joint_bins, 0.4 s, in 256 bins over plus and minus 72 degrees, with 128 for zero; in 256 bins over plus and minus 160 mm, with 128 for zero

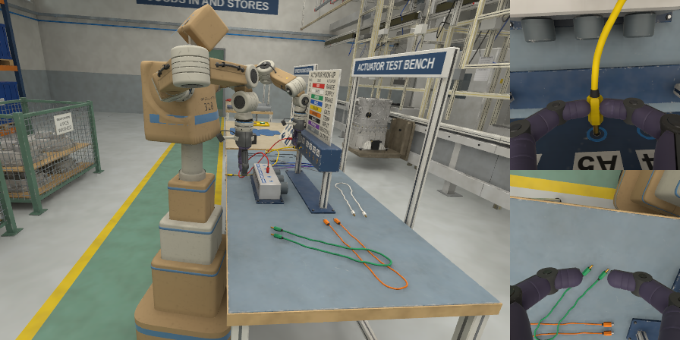R joints 113 61 -109 130 -84 9 51, 297 -356 240, 1 0 -100, -29 96 0, 22, tips 0 -20 130, 0 19 131. L joints 107 1 -128 60 -64 33 73, 487 161 219, -2 1 -100, -21 98 1, 7, tips 0 12 130, 0 -12 131. Torso joints 594. Base. Camera 425 -1230 550, -9 94 -32, 99 12 5

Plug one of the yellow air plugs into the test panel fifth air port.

128 128 128 128 128 128 128 45 128 128 128 128 128 128 127 126 125 122 128 131 125 0 128 128 128 128 129 128 128 128 128 128
